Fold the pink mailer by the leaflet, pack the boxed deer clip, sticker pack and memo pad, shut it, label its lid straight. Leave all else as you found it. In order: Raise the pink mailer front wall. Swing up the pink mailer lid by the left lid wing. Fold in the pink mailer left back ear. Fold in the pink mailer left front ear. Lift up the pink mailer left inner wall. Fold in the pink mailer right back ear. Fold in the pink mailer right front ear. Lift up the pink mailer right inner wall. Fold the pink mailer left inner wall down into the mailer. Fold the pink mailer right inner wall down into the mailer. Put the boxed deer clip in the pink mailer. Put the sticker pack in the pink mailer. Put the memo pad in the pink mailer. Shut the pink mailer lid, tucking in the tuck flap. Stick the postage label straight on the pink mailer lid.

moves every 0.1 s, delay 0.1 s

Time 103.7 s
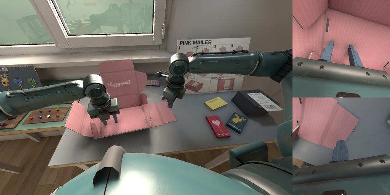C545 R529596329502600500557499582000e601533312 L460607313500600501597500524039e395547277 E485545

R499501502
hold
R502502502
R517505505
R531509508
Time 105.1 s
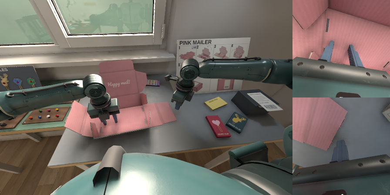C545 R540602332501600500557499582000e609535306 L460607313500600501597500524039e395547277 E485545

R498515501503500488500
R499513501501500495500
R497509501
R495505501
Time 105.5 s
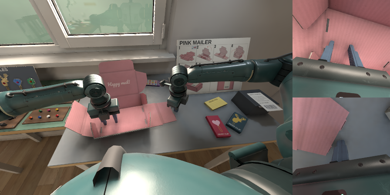C545 R540607332517599504556487582000e602536312 L460607313500600501597500524039e395547277 E485545

R491505500
R488505499
R486505498
R487505498
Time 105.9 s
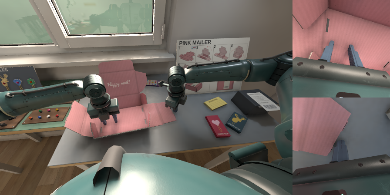C545 R538607332518598504556486582000e600536313 L460607314500600501597500524039e394547277 E485545

R489506499
L501520500
R490506499
hold
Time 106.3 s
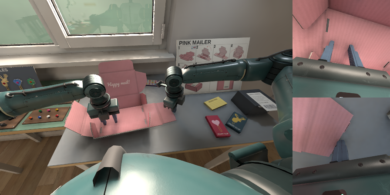C545 R537607332520598505556485582000e598536315 L460607314500600501597500524039e394547277 E485545

R490505499
R490502499
R490499499
R491496499
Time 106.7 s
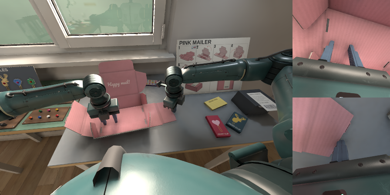C545 R537607331520598505556485582000e598536315 L460607314500600501597500524039e394547277 E485545

R491492499
R490490499499499505500
R488489499498499507500
R485488498497499509500
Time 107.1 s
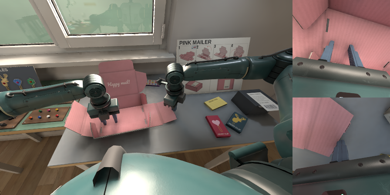C545 R536604331518598504556486582000e598535314 L460607313500600501597500524039e394547277 E485545

R482488497497499511500
R480488497497499512500
R477490496497499511500e501495499
R482496497498499508500
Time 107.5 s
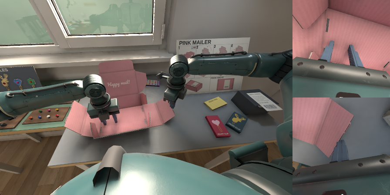C545 R532597330507600501557495582000e601534312 L460607314500600501597500524039e394547277 E485545

hold
hold
hold
hold
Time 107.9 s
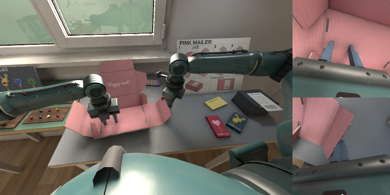C545 R529597329502600500556499583000e601533312 L461607314500600501597500524039e395547277 E485545

hold
hold
R517503504499500503500
R533506507498498505500
R532518503499485506500
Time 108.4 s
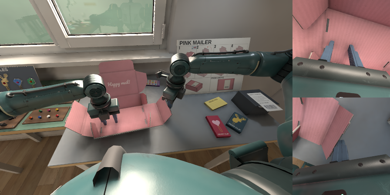C545 R532597330500600500556500583000e604533310 L461607313500600501597500524039e395547277 E485545

R517528499500471507500
R502526498501466507500
R493517500502466509500
R485506501502468518500
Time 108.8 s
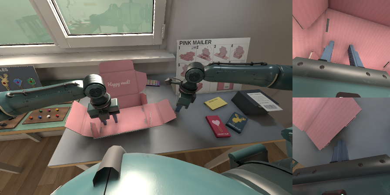C545 R540605330490600498526505597000e613538302 L460607314500600501597500524039e395547277 E485545

R481499500501471527500
R481494499500480527500
R483491499499489523500
R483490498499494521500
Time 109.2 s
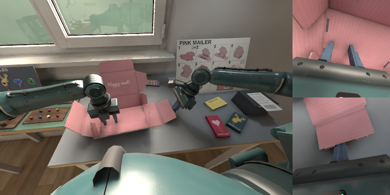C545 R533606329461592491485503599000e618541296 L460607314500600501597500524039e394547277 E485545

R483489499499495519500e505501493
R483484498499497511500e500498500
R483480498500499502500e495495507
R480478497501500496500e492491513
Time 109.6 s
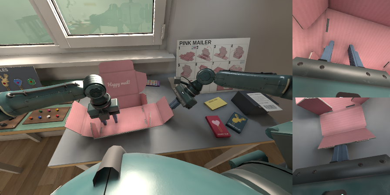C545 R527600328440579486478500597000e620542293 L460608314500600501597500524039e394547277 E485545

R479480497501500493500e487491518
R477483498501500491500
R475486498502500489500
R474488498503500488500
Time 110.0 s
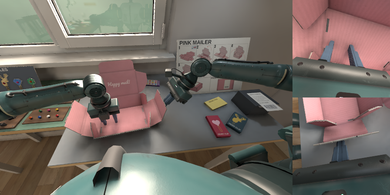C545 R518591326448584488477500597000e614538300 L460607314500600501597500524039e395547277 E485545

R474491498503500487500
R473494497502500487500
R473498497502500487500
R472501497503500486500e455481525
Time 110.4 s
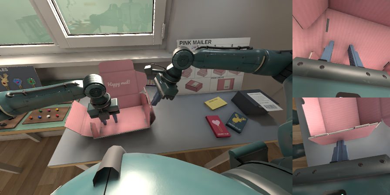C545 R507586324464593492477500597000e600532313 L460607314500600501597500524039e395547277 E485545

R473503498503500486500
R477503499502500488500
R482502500502500492500
R489502500501500496500
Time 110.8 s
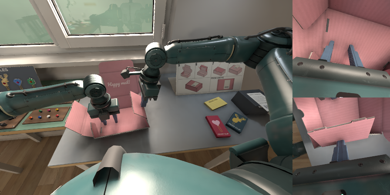C545 R497586322483599496477500597000e581526322 L460607314500600501597500524039e395547277 E485545

R497500501
R509489504499500499500
R518475506500500499500
R519466506501500497500
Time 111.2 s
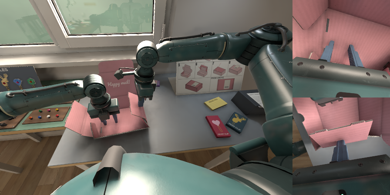C545 R497582322488599497477500597000e580522321 L460607313500600501597500524039e395547277 E485545

R515466506500500495540
R505479512498500495540e494486498
R496495519495500494540
R492503522494500494540
